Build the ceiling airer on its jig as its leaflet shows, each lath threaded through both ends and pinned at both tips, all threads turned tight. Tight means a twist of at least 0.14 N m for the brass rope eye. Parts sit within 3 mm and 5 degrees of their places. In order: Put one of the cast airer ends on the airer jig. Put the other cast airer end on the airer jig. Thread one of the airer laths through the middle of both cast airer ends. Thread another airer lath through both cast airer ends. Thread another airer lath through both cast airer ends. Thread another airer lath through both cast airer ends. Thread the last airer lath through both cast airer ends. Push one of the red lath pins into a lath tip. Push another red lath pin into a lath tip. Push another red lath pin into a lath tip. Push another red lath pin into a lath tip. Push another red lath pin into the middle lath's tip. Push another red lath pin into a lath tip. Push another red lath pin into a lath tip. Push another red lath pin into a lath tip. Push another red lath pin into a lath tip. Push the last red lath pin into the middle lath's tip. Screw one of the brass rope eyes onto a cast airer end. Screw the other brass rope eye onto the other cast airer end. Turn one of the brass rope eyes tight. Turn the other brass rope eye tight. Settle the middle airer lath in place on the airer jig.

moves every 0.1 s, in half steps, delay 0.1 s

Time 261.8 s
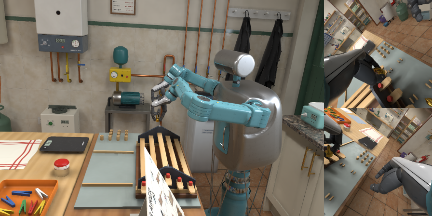C518 R501617633501598483400500493012t515528625i515566626m506543574e544586713 L502622586500600500600500498005t515467624i516437625m507456565e545582514

R541534448508500501500 L515446408500478500500t501488496i502513496e536468442
R552546433508500501500 L518460401499476498500i502512496
R559552422510500500500 L518474395499474498500
R561554421511500502500 L517484394499472498500
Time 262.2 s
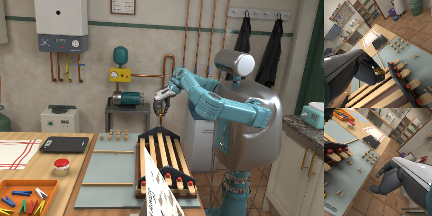C518 R509624624501599488400500493018t515524625i515570626m506543574e537585704 L506610567500600500599500514006t515467624i515437625m507455563e553576502

R561554421511498502500e441496389 L519492393500472500500t501487496i502513496
R560552424510498500500 L520498394500472500500t501486495i502515495
R553544434510500500500e462498388 L519500393499472498500t501485495i503515495
R541536448507500500500e480486407 L519502393499474498500e559508445
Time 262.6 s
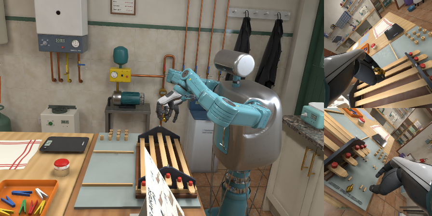C518 R521635608500600496400500492018t515524625i515570626m506543574e524585682 L510608545500600501594500533006t515467624i515437625m507455563e563578488

R527524467506500501500e490484437 L520502394497474500500e560508447
R515512481e497492462 L520500394498472501500e559512452
R507506492 L518504398500474500500t501484495i502517494e558514461
L517508407499476498500
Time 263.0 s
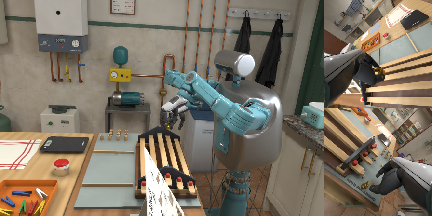C518 R528641600499600500400499492018t515524625i515570626m506543574e521583667 L514608522500600500586500551006t515467624i516437625m507455563e576580477

L512522433499482498500
L507536460500490500500
L502536483
L501524494498498501500t501486495i502515495
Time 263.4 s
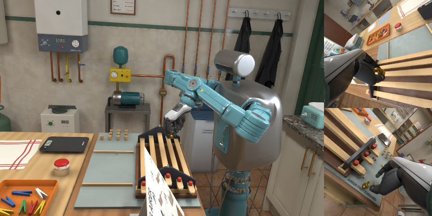C518 R528641599500600500400500492018t515524625i515570626m506543574e521583667 L517613507500600500578500562006t515467624i516437625m507455563e585584471

hold
L500502503t501486496
Lt501487496i502514496
L500500500
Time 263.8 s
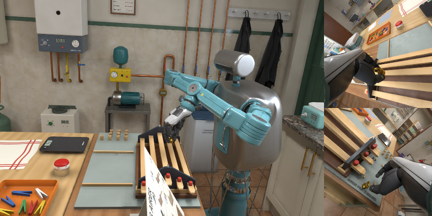C518 R528641599500600500400500492018t515524625i515570626m506543574e521583667 L517616507500600500578500563006t515467624i515437625m507455563e586586471

hold
Lt501488496i502513496
Li502512496
Lt501490497i502511497
Li502510497
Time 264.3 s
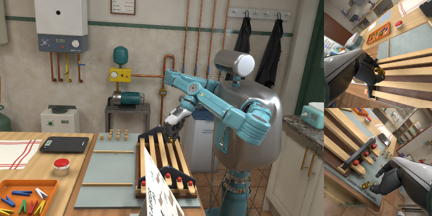C518 R528641599500600500400500492018t515524625i515570626m506543574e521583667 L517616507500600500578500563006t515467624i515437625m507455563e586586471

R500508500 Li502511497
R500524500
R501540502
R501550502
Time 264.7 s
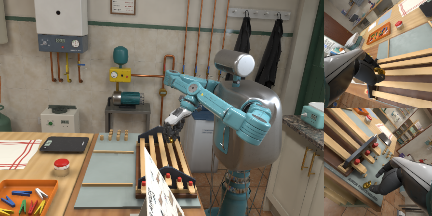C518 R528644599500600500400500492018t515524625i515570626m506543574e521585666 L517616507500600500578500563006t515467624i516437625m507455563e586586471

R501552502
R500548500
R500538500
R500528500
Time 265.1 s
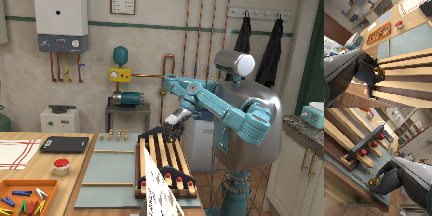C518 R528654600500600500400500492018t515524625i515570626m506543574e520592665 L517616507500600500578500563006t515467624i516437625m507455563e586586471

R500516500 Lt500491497
hold
hold
Rt500505500i500495500 Lt501489497
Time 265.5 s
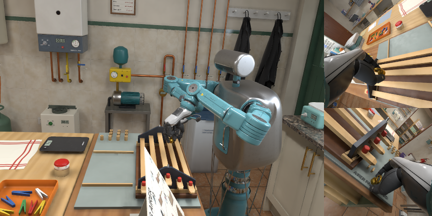C518 R528657600499600500400499492018t515524625i515570626m506543574e520594665 L517616507500600500578500563006t515467624i516437625m507455563e586586471

Rt501506499i501494499 Lt501488497i502512496
Rt502518495i503482495m500500498 Lt501487497i502513496
Rt503530489i505470488m500500497
Rt503533485i505468484m500500497
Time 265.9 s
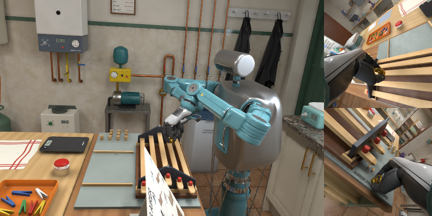C518 R528657600500600500400500492006t516531623i516562625m507543573e520595665 L517616507500600500578500563006t515467624i516437625m507455563e586586471

Rt504533485i505468484m500500497 Lt501489497i501511497
R500496500t505532485i504469484m500500497 Lt501491497i501509497
R500480500t506529487i504471486m500500497e500480503 Lt501493498i501507498
R498460501502498499500t506526489i504474488m500500497e502468506 Lt500494498i500506498
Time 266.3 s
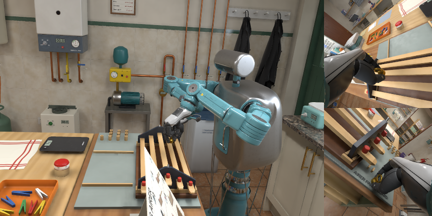C518 R528657600500600500400500492004t513533623i517562624m507543569e520594665 L517616507500600500578500563006t515467624i516437625m507455563e586586471

R496450501502490499500t506522492i503478491m500500497e505464519
R491450502500482500500t505518493i503482493m500500497e507468535 Lt501493498i501508498
R486456505500474500500t504515495i503485495m500500497e511470547 Lt501491497i502510497
R483462508500468500500t502513496i502487496e515474556 Lt501489497i502511497
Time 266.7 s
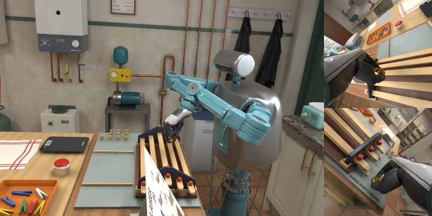C518 R527647600500600500401500483005t516532623i515562624m507543566e521588669 L517616507500600500578500563007t515468624i515436625m507455563e586586471

R480464507500464500500t501512496i502488496m500501498 Li502512497
R480464507500464500500 Lt501487496i502513496
R480466507500464500500t500514496i502486496m500501499
R479466506499464498500t501517495i503483494 Lt500489496i501512496
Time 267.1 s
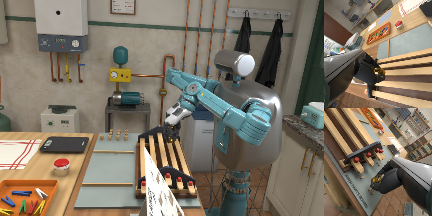C518 R523639602500600501409500458006t517532623i515562625m507544563e524583681 L517616507500600500578500563006t516467624i516437625m507455563e586586471

R480466507499462498500t501519494i503481493 Lt501490497i501511497
R480464507500462500500 Li501510497
R480464507500464500500t502518494i503482494
R482464506500464500500t502516494i503483494
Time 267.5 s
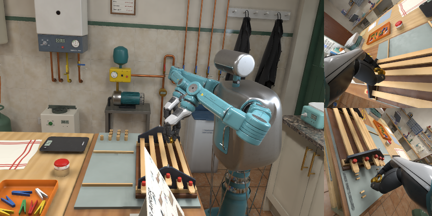C518 R519632603500600500424500435006t516532624i515562625m507545563e529582691 L517616507500600500578500563006t516467624i515437625m507455563e586586471

R482466506500464500500t502515495i503484495 Lt500490497
R482464506500462500500t501514496i502485495e515490523
R480464507500462500500i502486495
R480464507500464500500t501513496
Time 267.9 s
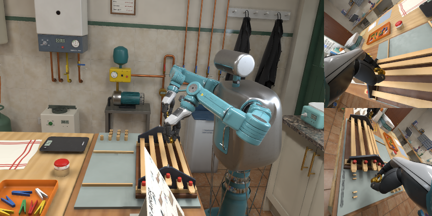C518 R515624604500600500444501417006t516532624i515562625m507545563e532581697 L517616507500600500578500563006t515467624i515437625m507455563e586586471

R480466507500464500500t501512496i502488496
R480466507500464500500t501512497
R482466506500464500500
R484470505500466500500
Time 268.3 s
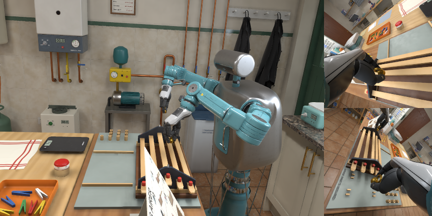C518 R511617606500600500467500406007t516532624i515562625m507545563e533581698 L517616507500600500578500563006t515467624i515437625m507455563e586586471

R487484503500474500500
R492498503500484500500t501511497i502489497
R497510502500492500500i502490497
R498514501t501510497
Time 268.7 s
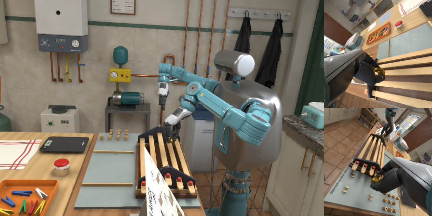C518 R509614606500600500483500401007t516532624i516562625m507545563e532582697 L517616507500600500578500563006t515467624i515437625m507455563e586586471

Rt501509497i501491497
R500504500i501492498
hold
Rt501511497i502489497
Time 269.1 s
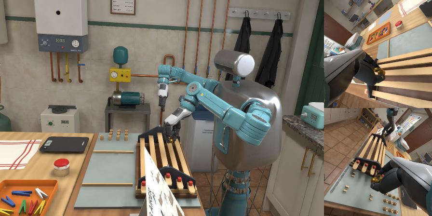C518 R508616606500600500483500401007t516532624i516562625m507545563e532584697 L517616507500600500578500563006t515467624i515437625m507455563e586586471

Rt501511497i502488496
hold
Ri501488496
hold
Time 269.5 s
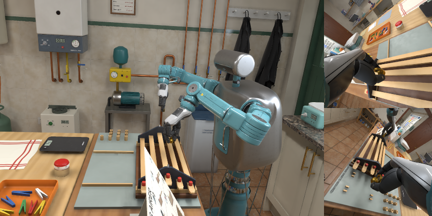C518 R508616606500600500483500401007t516532624i516562625m507545563e532584697 L517616507500600500578500563006t515467624i515437625m507455563e586586471

Rt501513496i501488496
B501504500
B504515500
B508530499
